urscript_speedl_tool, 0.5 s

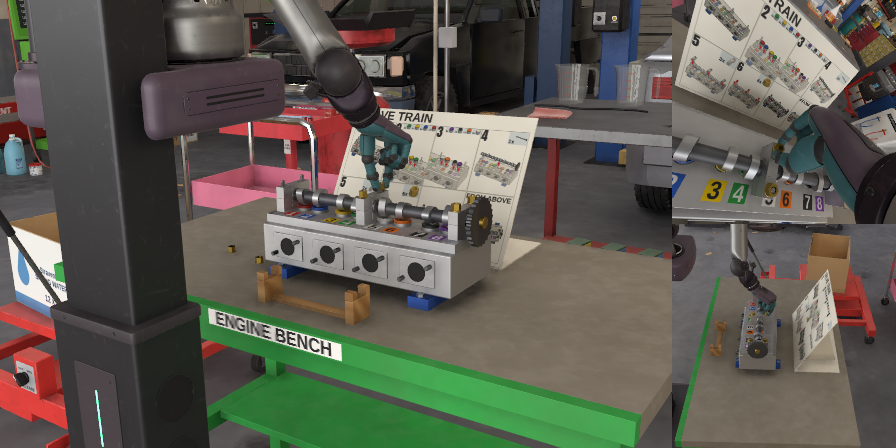R 74 325 1433, 0 100 0, 74 0 67, 3, tips 16 33 125, 16 57 126, 7 45 62, -10 42 56, -22 41 51. Base. Camera 499, -1 27 96, 100 3 0

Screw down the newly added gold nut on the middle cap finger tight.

speedl(in_tool([-0.002, 0.000, 0.002, -0.01, 0.00, 2.16]), a=5)
rq_move(255)
set_thumb([0.000, 0.000, 0.000])
set_index([0.000, 0.002, 0.000])
set_middle([0.000, 0.000, 0.000])
set_ring([0.001, 0.003, -0.001])
set_little([0.000, 0.000, 0.000])
set_base([0.000, 0.000, 0.000])
